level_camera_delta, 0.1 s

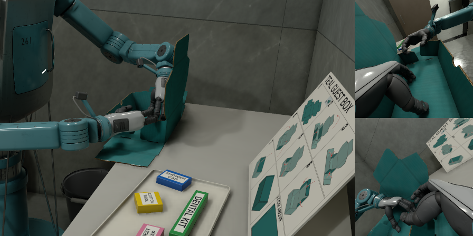R -79 375 1072, 20 7 98, 98 -8 -20, 43, tips 22 17 124, 21 76 125, 4 75 125. L -44 438 1173, -25 96 -9, -25 2 97, 67, tips 16 -4 124, 21 -87 126, 5 -84 123. Camera 456, 2 34 94, 100 -7 0

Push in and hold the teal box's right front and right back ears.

R502509502500500500516t487486498i500503500m499504500 L498518504500499502499t499497501i500500500m499497501
